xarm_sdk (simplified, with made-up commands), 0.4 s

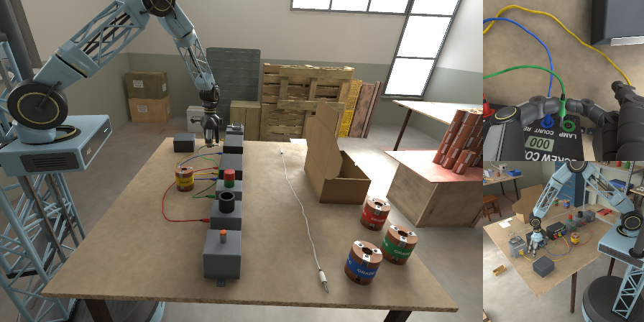R 613 317 845, -3 -11 -99, 22 97 -11, 5, tips 0 -17 156, 30 96 176, 0 12 158, -30 105 172. Base. Camera 489 -835 1360, 23 86 -46, 97 -24 4
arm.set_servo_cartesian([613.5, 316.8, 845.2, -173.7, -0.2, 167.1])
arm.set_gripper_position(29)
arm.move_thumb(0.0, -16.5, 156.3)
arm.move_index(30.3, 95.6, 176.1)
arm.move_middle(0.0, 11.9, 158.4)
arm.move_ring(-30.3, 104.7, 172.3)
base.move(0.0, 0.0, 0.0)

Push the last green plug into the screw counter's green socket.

arm.set_servo_cartesian([633.2, 328.8, 816.8, -174.5, 0.4, 166.1])
arm.set_gripper_position(0)
arm.move_thumb(0.0, 0.7, 145.1)
arm.move_index(30.3, 95.3, 176.2)
arm.move_middle(0.0, -16.1, 138.1)
arm.move_ring(-30.3, 104.6, 172.3)
